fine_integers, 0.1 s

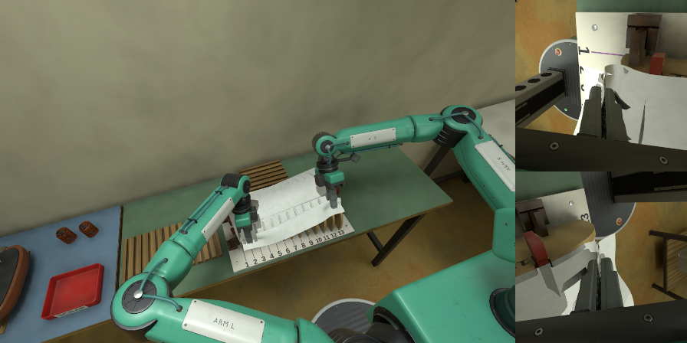R 466 43 942, -56 0 -83, -83 1 56, 2. L 469 346 884, -41 0 -91, 90 -19 -40, 2. Base. Camera 106 392 1646, 63 -17 -76, -31 -95 -5
46566,4312,94221,18746,-18967,-5692,184,46944,34622,88434,-21855,-18097,4662,188,0,0,0

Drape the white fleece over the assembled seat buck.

46565,4340,94223,18740,-18963,-5695,1584,46874,34598,88420,-21850,-18098,4667,1588,9,11,-1
